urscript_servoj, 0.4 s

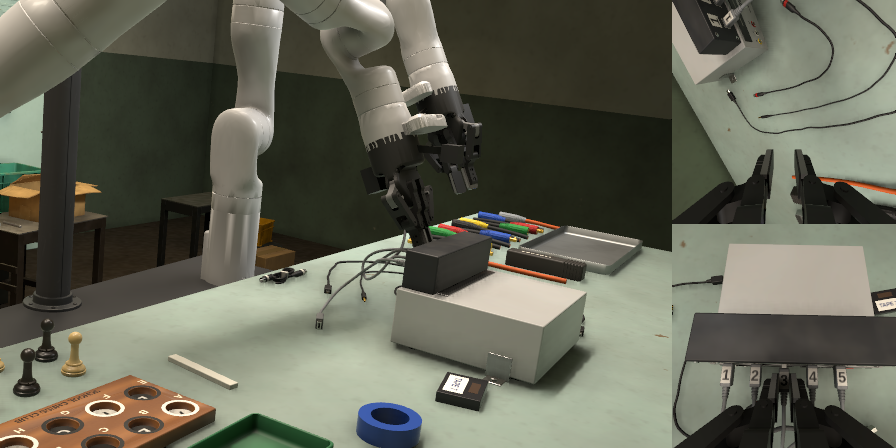R joints 37 46 -40 74 58 68 89, 499 131 121, 46 -2 -89, -5 -100 0, 10. L joints -8 1 4 121 -15 32 139, 472 374 188, 47 -4 -88, -79 42 -44, 21. Camera 853 -903 340, -42 89 -19, 89 44 11
servoj([0.6523, 0.8037, -0.6900, 1.2905, 1.0181, 1.1895, 1.5512]) # right
rq_move(224) # right
servoj([-0.1454, 0.0156, 0.0701, 2.1105, -0.2702, 0.5641, 2.4270]) # left
rq_move(191) # left

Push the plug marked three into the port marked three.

servoj([0.6344, 0.8090, -0.6811, 1.2776, 1.0268, 1.1804, 1.5670]) # right
rq_move(254) # right
servoj([-0.1451, 0.0172, 0.0699, 2.1094, -0.2698, 0.5640, 2.4261]) # left
